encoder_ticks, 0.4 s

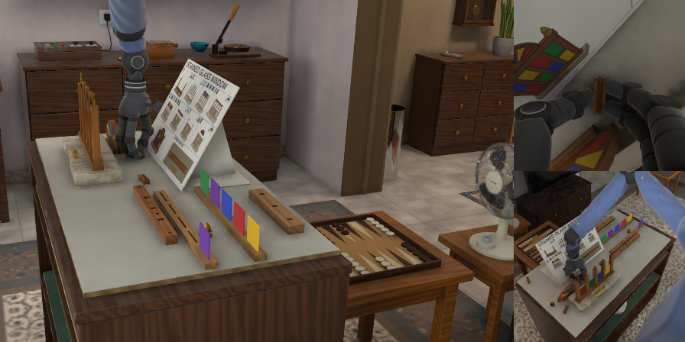R joints 109 14 -127 107 -55 9 -42, 693 1 34, -1 -1 -100, -75 -67 1, 12, tips 0 -18 176, 15 17 178, -15 17 178. Torso joints 687. Base. Camera 349 -1748 610, 36 87 -34, 93 -37 4
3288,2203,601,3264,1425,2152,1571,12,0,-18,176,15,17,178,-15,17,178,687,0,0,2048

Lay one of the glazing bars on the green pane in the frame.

3302,2208,609,3272,1416,2163,1573,0,0,-11,174,15,11,177,-15,13,176,687,0,0,2048
